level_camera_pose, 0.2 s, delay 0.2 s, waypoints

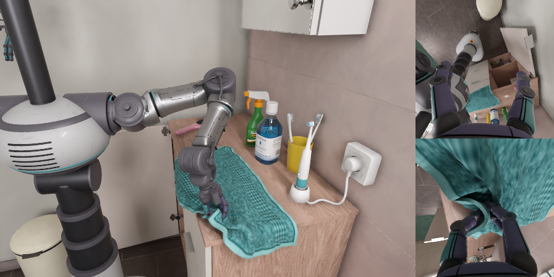R 24 447 493, 31 95 5, 85 -30 44, 0, tips 0 -4 96, 8 4 98, -8 5 98. L -576 102 827, 0 100 0, 25 0 97, 83, tips 0 50 96, 8 -49 97, -8 -49 97. Camera 1290, 0 43 90, 100 1 0
R506612373531595505585470544000t500500500i500500500m500500500 L356525457500600500525500597083t500500500i500500500m500500500

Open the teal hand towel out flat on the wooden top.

R510612376530595505583471547000t500531469i500470476m500470476 L356525457500600500526500596083
